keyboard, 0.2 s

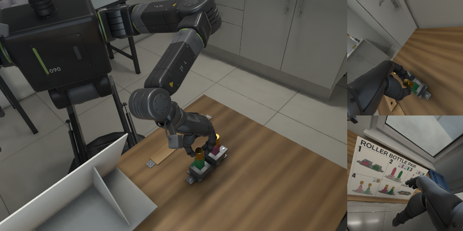R -411 358 370, 0 100 0, 35 0 -94, 96, tips 15 -12 123, 21 106 124, 4 106 125, -13 107 122, -28 104 102. L 21 542 429, 0 100 0, -94 0 -34, 21, tips 15 -28 124, 23 -64 126, 7 -65 125, -10 -40 66, -22 -40 59. Base. Camera 641, -6 69 73, 100 9 0

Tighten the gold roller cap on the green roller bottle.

L> e2 x7 thumb 0 -3 0 index 0 1 0 middle 0 4 0
